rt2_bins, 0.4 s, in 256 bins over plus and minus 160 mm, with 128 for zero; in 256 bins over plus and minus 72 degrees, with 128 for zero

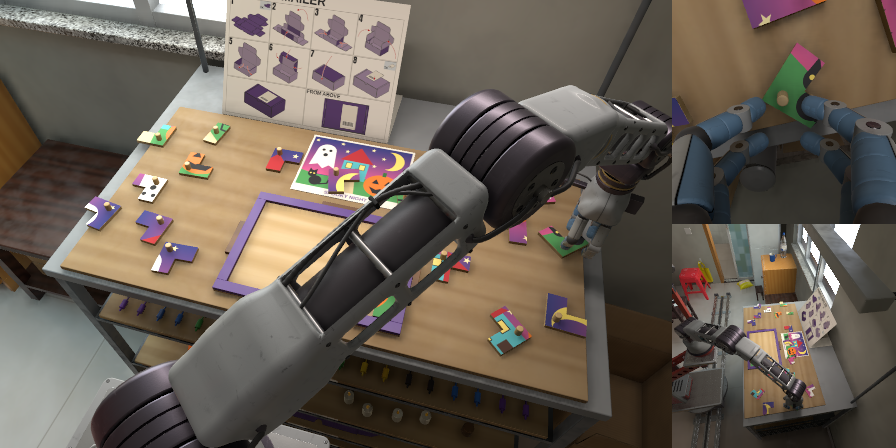R 810 -480 939, 0 0 -100, 97 -23 0, 30, tips 18 -23 147, 18 23 147, -18 23 146, -18 -23 146. Base. Camera 156 -192 1677, 60 17 -78, 26 -97 -1

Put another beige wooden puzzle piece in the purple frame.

0 128 128 115 128 128 128 225 128 133 128 128 124 128 128 124 128 128 132 128 128 128 128
